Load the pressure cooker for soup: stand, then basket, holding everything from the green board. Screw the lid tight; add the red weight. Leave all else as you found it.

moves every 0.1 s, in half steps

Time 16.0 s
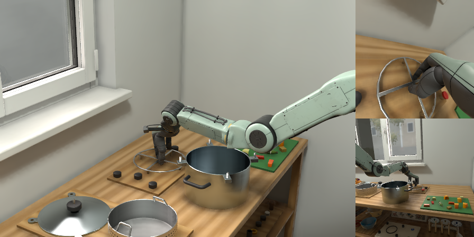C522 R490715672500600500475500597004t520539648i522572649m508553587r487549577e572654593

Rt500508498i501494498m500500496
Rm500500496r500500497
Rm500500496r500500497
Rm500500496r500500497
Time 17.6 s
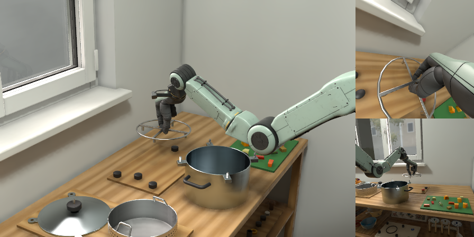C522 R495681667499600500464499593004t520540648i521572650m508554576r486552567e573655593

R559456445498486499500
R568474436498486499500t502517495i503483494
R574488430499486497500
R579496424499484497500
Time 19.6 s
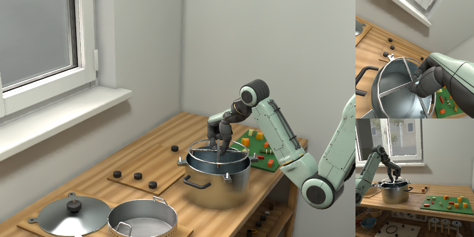C522 R540684624500600499441501581003t520541648i522572649m508554576r486552567e611684565

R503578499
R501582498
R500582500
R500580500
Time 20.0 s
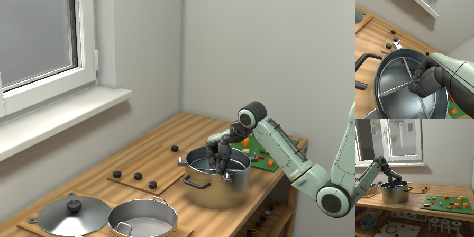C522 R540702624500600499441501581003t520541648i522572649m508554576r486552567e621686558

R501572498
R501554498
R500538500
R500526500
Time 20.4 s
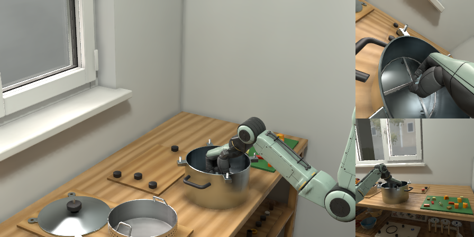C522 R540714624500600499441501581003t520541648i522572649m508554576r486552567e626687555

R502520501
R502512501
R500502500
hold
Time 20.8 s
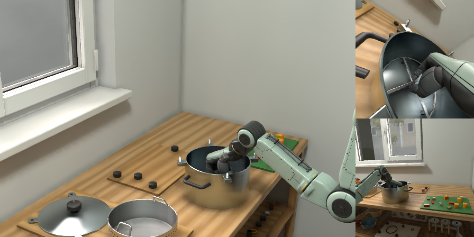C522 R541716624500600499441500581003t520541648i522572649m508554576r486552567e627687554

Rt503517494
R500500500t503513496i502487496
Rt501504499i501496499
R500502500t499500500i500501500
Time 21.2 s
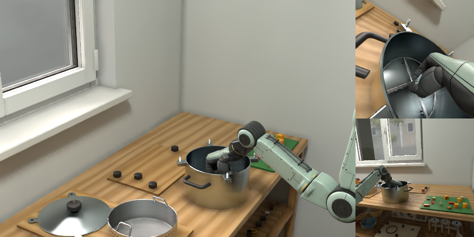C522 R541716624500600500441500581005t520540648i522573650m508554576r486552567e627687554

Rt500499500
Rt500499500
Ri500501500
Rt500497500i500503500
R500498500t500492500i499508500m500499503r500499504
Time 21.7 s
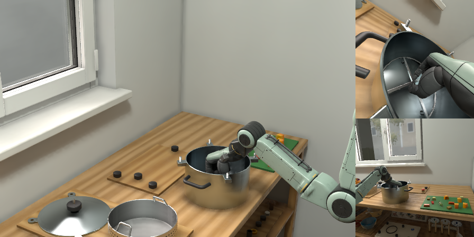C522 R541716624500600500441500581009t520537648i522576650m508554576r486552567e627687554

R500492500t500489500i498510500m500499507r501497507
R500470500t500493500i498506500m500500507r501497508
R498442499m500500507r500498507
R495410493500492500500m500500507r500500505
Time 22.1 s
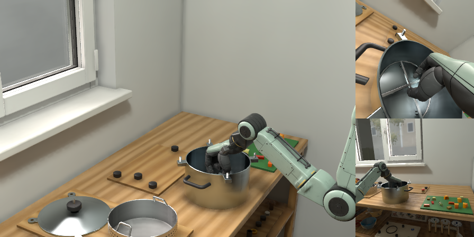C522 R540707624500600500440500580021t520528648i520584650m508553584r486548577e625687555

R488390485501486498500m500500506r500500504
R473394469501482498500m500500503
R459412452498478499500m500500502
R447438437498476499500
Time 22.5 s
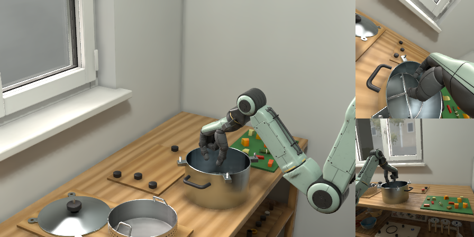C522 R534686616500600501429499571021t520528648i520584650m508552589r487548580e614685562

R434458422498474499500
R424480410498472499500
R419498403500470500500
R419520403499470502500
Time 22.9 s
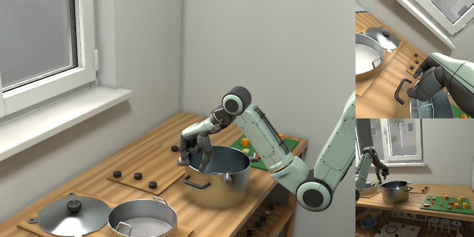C522 R517683596500600501416500554021t520528648i520584650m508552589r487548580e605683561

R425538413497472501500
R443560431497478501500
R460574451499482502500
R478568473499488502500
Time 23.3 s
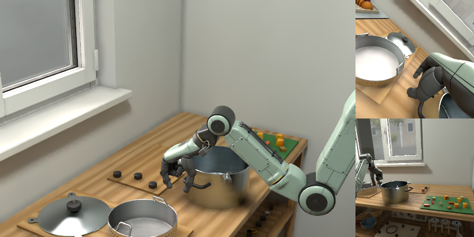C522 R506696582501600501408501540021t520528648i520584650m508552589r487548580e605683556

R492550489498494504500
R499528497
hold
hold
Ri500501500
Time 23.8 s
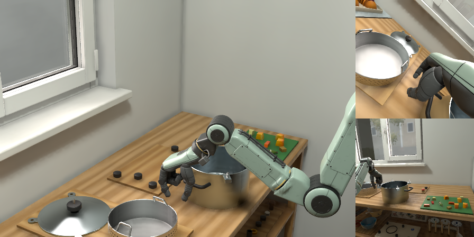C522 R505701582500600500408500539021t520528648i520584650m508552589r487548580e608684555

Rt500492502i500512500m499502506r500500501
Rt498469501i500534496m498516528r499501515
Rt498447492i500551488m496556545r497529547
Rt500444481i505555478m497586533r496582550
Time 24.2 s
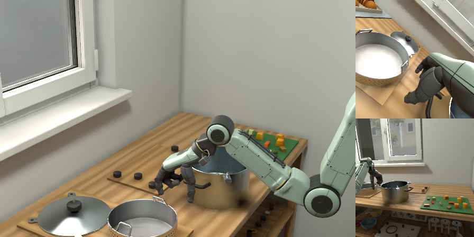C522 R505701582500600500408500539075t518499650i520617646m506570620r485551600e608684555

Rt499459478i505534483m499585507r498602524
Rt498479484i506520487r500576496
Rt501492492m501521491r502528491
Rt502497496m500506497r501511494
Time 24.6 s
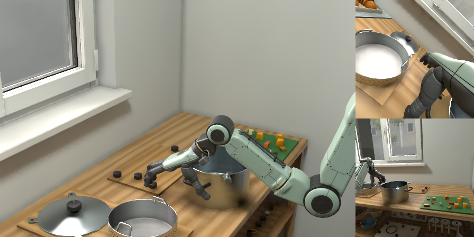C522 R505701582500600500408500539115t517458628i526654627m505654628r484651626e608684555

Ri501501499m500502499
hold
R500496500
R500484500e497484501
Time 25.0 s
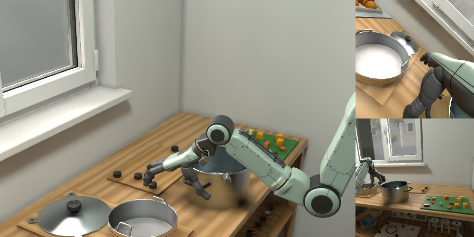C522 R505700582500600500408500539115t519456626i527655626m505656627r484656623e608684555

R500468500e500466500
R500458500e500456500
R500458500e500456500
R500466500e500462500
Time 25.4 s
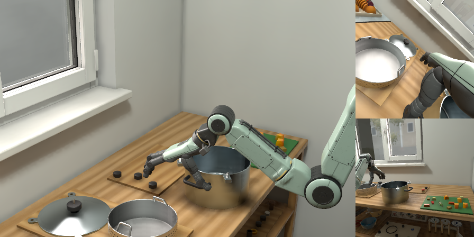C522 R505692582500600500408500539115t519456626i527655626m505656627r484656623e608676555

R500480500e500478500
hold
hold
hold
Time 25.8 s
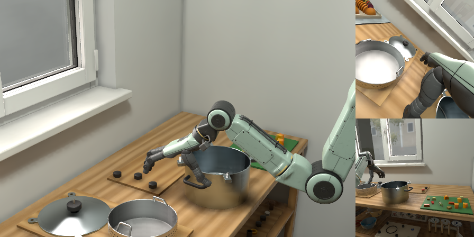C522 R505690582500600500408500539115t519456626i527655626m505656627r484656623e608673555

hold
R488502487t500502501i500498502m500498502r500497503
R480506474501500498500t500506505i500494506m500495506r500493506
R472508466t500508509i500491509m500491509r500490509
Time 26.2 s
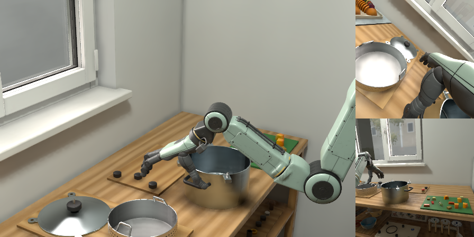C522 R502690578501600500408500539115t519460629i527652630m505653631r484652627e607673555

R470508462498500499500t500511510i500490510m500489510r500489509
R465510458498500499500t500511509i500489509m500489509r500489509
R459512452499502497500t500511506i500489508m500489508r500489508
R456512449499502497500t501507504i500489507m500489507r500489508
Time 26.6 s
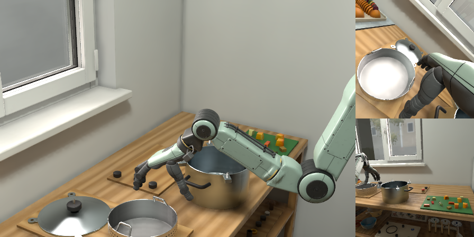C522 R494693568502600499408503540115t519473640i527638641m505639642r484638638e601671553

R457512447499502497500t500504502i500489507m500489507r500489507
R457510447498502499500t500503502i500489507m500489507r500489506
R460510451498502499500t500503501i500489505m500489504r500494503
R467510459t500505503i500494503m500495502r500495501
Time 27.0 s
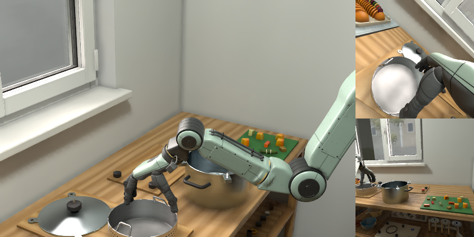C522 R485696557504600499409505541115t519478642i527625649m505625650r484626645e593668549

R473506469498500499500t500508504i500497501m500496500r499496500
R480506474t500510505i500498501m500498500
R482504478t500506503i500497501m500499500
R491502487t500504500i500495501m500497500
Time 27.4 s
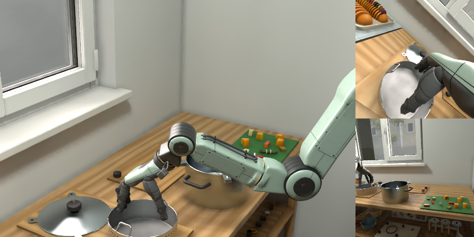C522 R480697551505600498409505541115t519487647i527621650m505623650r483623645e588666547

R497500496t500499500i500499500m500499500
Rt500502501
Rt500500501
R500504500t501500500i500505499m500505500r500504500
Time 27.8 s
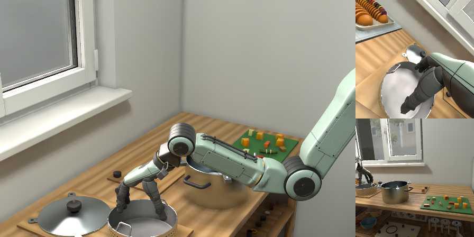C522 R480697551505600498409505541114t519488648i527621650m505621650r483623645e588666547

R500530500500498500500t500495498i500508497m500508498r500508498
R500560500t500492496i500510495m500511496r500510496
R501566503500498500500t500490494i500511493m500511494r500511494
R502556501t500489493i500512492m500511493r501510494
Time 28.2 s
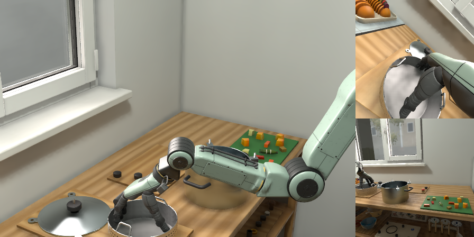C522 R480709551505600498408506540115t520478643i527633644m505634645r483635640e591667547

R503538499t505489493i500512492m500511492r501509493
R504522497t499488493i500511492m500513490r500509493
R506512496t499484486i500511491m500515488r500514488
R508508497t499482484i500508493m500516488r499514489
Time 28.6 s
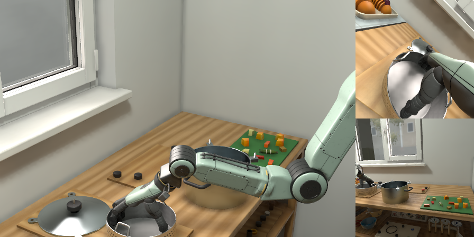C522 R481713551505600498408505540115t517480642i527648633m506640636r485642633e593668547

R508504497t501479482m500519486r499514489
R508500497t504474479m499520487r498515489
Rt506470478m499521488r498515490
R501496498t508466474m498522488r497515490
Rt510462471m498523488r497515490
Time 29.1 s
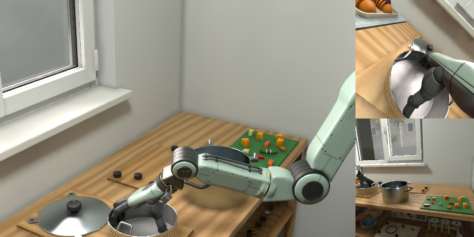C522 R483714550505600498408505540115t514483641i527651631m506643633r485647629e594669547

Rt511459468m498524488r497516489
Rt512456464m498525487r496517489
Rt513455462m498526486r496517488
Rt514454461m498526485r496517488
Rt515453460m497526484r495518487
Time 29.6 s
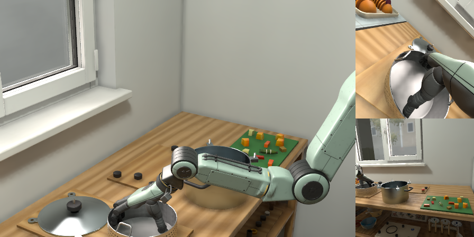C522 R482714550505600498408505540115t514484642i527651631m506646634r485648629e594669547

Rt517453459m497527483
Rt518453459m497528482r495519486
Rr495519485
Rm497529481r495520485
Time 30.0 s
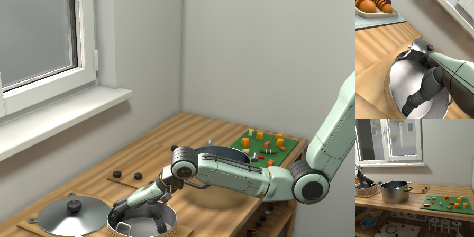C522 R482714550505600498408505540115t517484642i527651631m505647634r485648629e594669547

Rm497529480r495520484
Rm497530480r494521484
Rm497530479r494521483
Rm497531478
Rr494521482
Rm497531477r494522482
Rr493522481
hold
Rr493523481
R502494501r493523480
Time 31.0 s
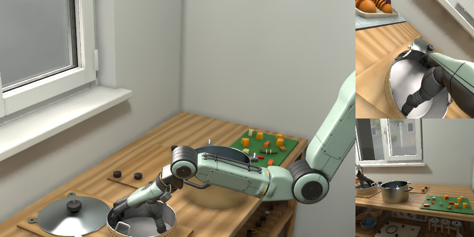C522 R482713550505600498408506540115t518486643i527651631m505649634r484650629e594669547

R502476501
R501452503
R506428510500502500500r493523480
R517414520500504500500r493523479
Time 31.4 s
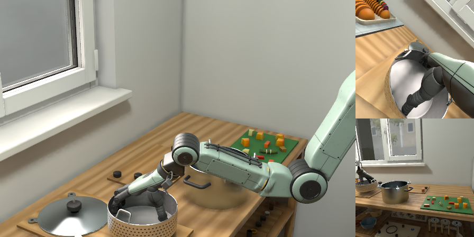C522 R484702552505600498409505541115t518486643i527651631m505649633r484650628e593668547

R528416532500506500500m498530478
R538422544500506500500r493524479
R549430558501508498500
R557438569501508498500m499529478r493524479
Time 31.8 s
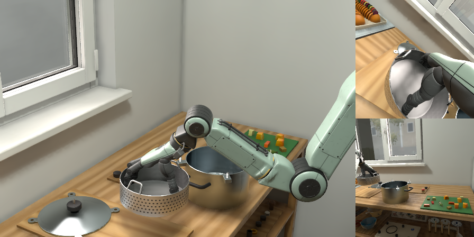C522 R493685563504600497411505546115t518487643i527651631m505650633r484651628e594669550

R563450579501510498500m499528478
R566460583501510498500
R569468584501510498500r493524478
R571472585501510498500
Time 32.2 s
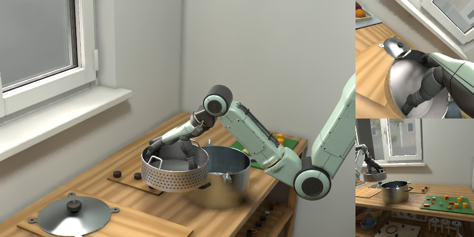C522 R507677581503600497415505552115t518487644i527651631m505650633r484651628e599670555

R571478585501510498500
R571482585501510498500m499527479
R570484587501510498500r492524478
R572486588501510498500
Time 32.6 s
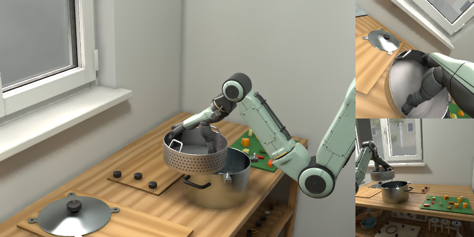C522 R523673599503600496419505558115t518487644i527651631m505650633r484651628e605672561

R571486585501508498500
R568490582501506498500
R558496572501506498500m500527479
R547502558r492525477
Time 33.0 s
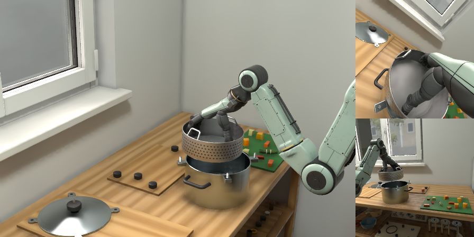C522 R536672616504600496422505562115t518487644i527651631m505650633r484651628e610672566

R532508539503502499500
R518512522503502499500
R509508509
hold
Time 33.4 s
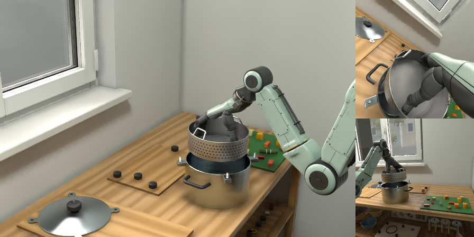C522 R540674621504600496422505563115t518487644i527651631m505650633r484651628e613673566

hold
hold
R503524499r491525477
R507554499
R507574499m500526479
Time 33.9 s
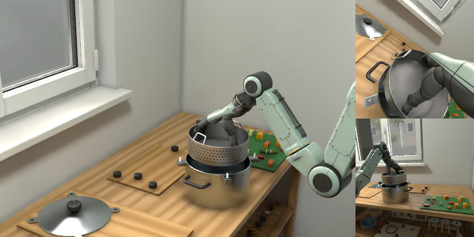C522 R541680621504600496422506563115t518487644i527651631m505650633r484651628e616674563

R503582499
R500586500
R500584500m500527480
R500570500
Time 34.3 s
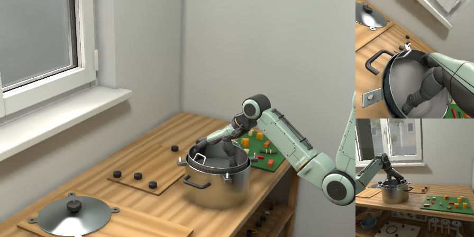C522 R541699621504600496422506562115t517487644i527651631m505649632r484651627e624676557

R501556498m500528480
R501540498
R501528498r490525477
R500512500m501528479
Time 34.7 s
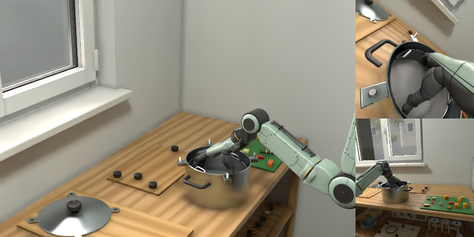C522 R541709620504600497422505563115t517487643i527651631m505649632r484651628e627676554

Rt514450458
hold
hold
Rt506469485i500497503m500507498r497505498
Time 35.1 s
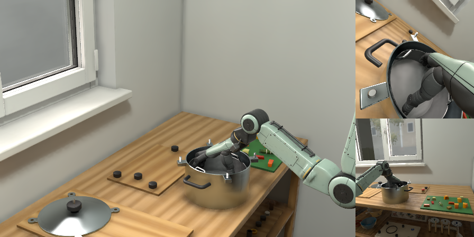C522 R541709620505600496422506563115t517487644i527651631m505650632r484651627e627676554

R499500502t503480492i500493506m500497504r499496504
R498500504t503486495i500490508m500493507r499491508
R496502504t502491497i500489509m500492508r499490508
R494500504t501495498i500489508m500491507r499490508
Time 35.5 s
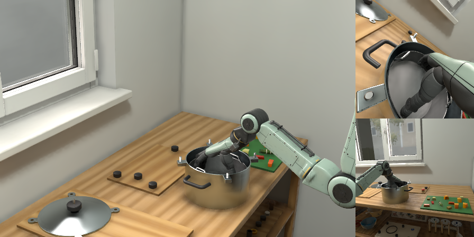C522 R540709621504600497422505563115t519479642i527641639m505641640r484642636e627676554

R493496505t501498500i500489508m500490507r500489507
R493492505t500501501i500489507m500489506r500489507
R496484504t500504503i500489506m500489505r500489505
R496458503t500507504i500488504m500489503r500489503
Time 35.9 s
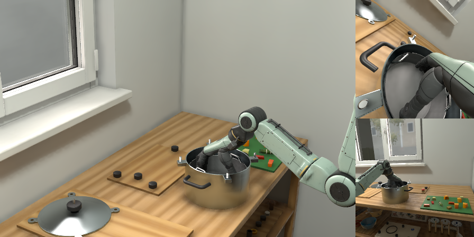C522 R539707622504600497422505563115t519479643i527628648m505627649r484628645e625676556

R499430502t500508504i500488502m500489501r500489501
R499406502t500510504i500490500m500490500r500489500
R500396500t500510503m500495500r500491500
R500408500t500511502i500500499m500495500r500496500
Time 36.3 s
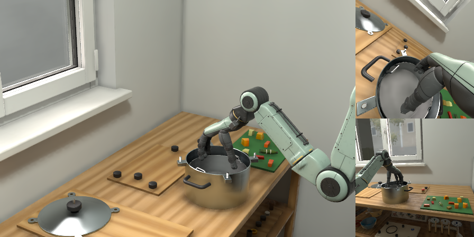C522 R539688623504600497422504563105t519490648i527612650m505615650r484614646e618675561

R500432500i500499499m500496500r500497500
R500464500i500498500r500499500
R500488500t500503499
hold
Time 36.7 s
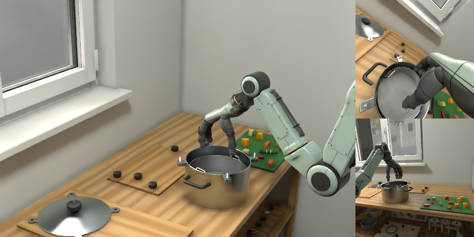C522 R539678622504600497422505563094t519498649i527611650m505611650r484612646e614673565

Rt500503500
Rt500499500m500499500
Rt500498500i499502500m500492499r500498500
Rt500494500i497506500m500469489r500480497
Rt500491500i495508500m501453469r501448476
